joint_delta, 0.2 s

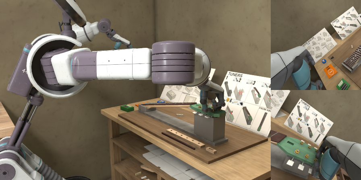R joints 129 61 -109 119 52 -60 67, 726 -251 167, 6 -2 -100, 100 6 6, 4, tips 24 41 133, 26 76 136, 9 55 92. L joints 115 97 -67 121 85 -73 26, 561 516 352, 1 0 -100, -100 0 -1, 42, tips 22 -16 147, 21 -101 148, 9 -55 93. Torso joints 425. Base. Camera -19 -1274 566, 33 92 -23, 94 -35 -4

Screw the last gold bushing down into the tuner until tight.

R529523466466621644265501t500500500m500500502 L501499501499500498500500t499499500i500500500m500500499 T499 B500500500
